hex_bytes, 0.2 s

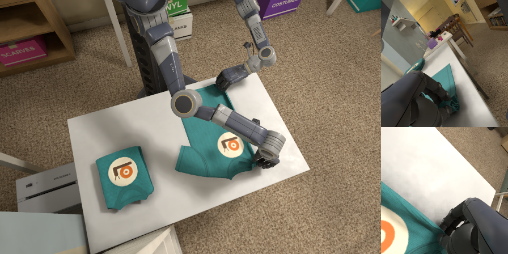R 308 895 226, -34 92 -20, 87 38 31, 0, tips 15 43 122, 20 58 125, 4 58 125, -12 54 122, -28 56 109. L 180 897 587, -35 93 -12, 87 37 31, 0, tips 15 -44 122, 23 -58 126, 5 -56 125, -13 -51 122, -27 -52 109. Base. Camera 922, 4 92 38, 100 -4 0

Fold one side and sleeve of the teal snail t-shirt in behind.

7F9859803800800800FFF8008008008008008008008008008008008008008008008028567FC800800800FFF800800800800800800800800800800800800800800800800800800
